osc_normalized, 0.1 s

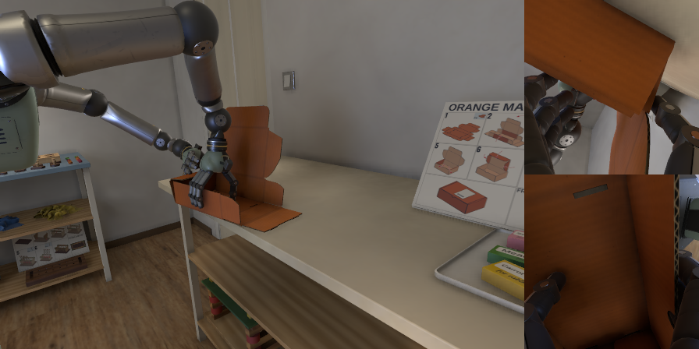R 517 -47 29, -17 -1 -98, -98 0 17, 100, tips 0 -61 143, 23 53 147, 0 56 147, -23 56 146. L 581 119 84, -1 -98 -22, 91 9 -40, 86, tips 0 52 146, 23 -65 146, 0 -51 147, -23 -52 147. Base. Camera 127 -892 326, 54 81 -24, 82 -57 -7

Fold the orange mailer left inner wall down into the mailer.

[0.000, 0.000, 0.000, 0.000, 0.000, 0.000, -0.34, 0.000, 0.000, 0.000, 0.000, 0.000, 0.000, 0.000, 0.000, 0.000, 0.000, 0.000, 0.000, -0.008, 0.000, -0.001, -0.001, 0.005, -0.010, -0.30, 0.000, -0.043, 0.004, 0.000, 0.018, 0.000, 0.000, 0.025, 0.002, 0.000, 0.021, 0.001, 0.000, 0.000, 0.000]
